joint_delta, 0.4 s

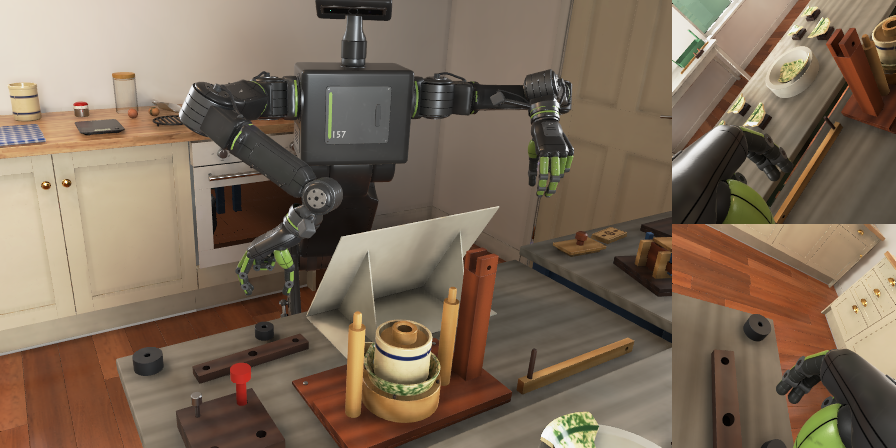R joints 98 29 -121 90 -94 98 -17, 475 -255 925, 0 0 -100, -25 -97 0, 58, tips 15 10 124, 23 83 125, 6 83 125, -10 40 66, -22 39 60. L joints 92 87 -77 127 79 -71 34, 410 336 1099, 0 0 -100, -99 14 0, 54, tips 15 -12 124, 24 -81 126, 6 -82 125, -10 -40 66, -22 -39 60. Torso joints 466. Base. Camera 1516 -327 1483, -91 18 -37, 18 98 3

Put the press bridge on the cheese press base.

R513566455624320409331499t500500500i500500500m500500500l500500500 L501500501499502498499499t500500500i500500500r500500500l500500500 T499 B500500500
